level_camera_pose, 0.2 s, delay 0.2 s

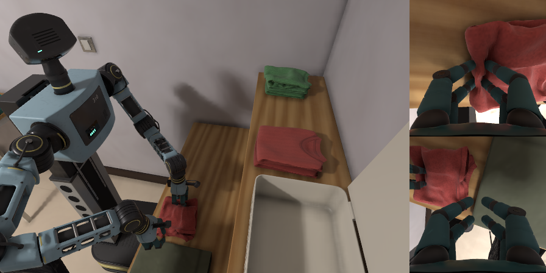R -205 810 365, 19 97 17, 5 16 -99, 12, tips 19 -14 131, 19 14 131, -19 14 131, -19 -14 131. L -147 901 566, -1 99 -12, -12 -12 -98, 12, tips 19 18 131, 19 -10 131, -19 -9 132, -19 13 131. Base. Camera 921, -3 67 74, 100 5 0
R449703341519597517505516401012t500500500i500500500m500500500r500500500 L463725391499599488488488402012t500500500i500500500m500500500r500500500 B500500500

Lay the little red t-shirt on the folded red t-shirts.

R449703341519597517505516401011t500501500 L463726391499599488488488401000t500502501i500509499m500508499r500502500
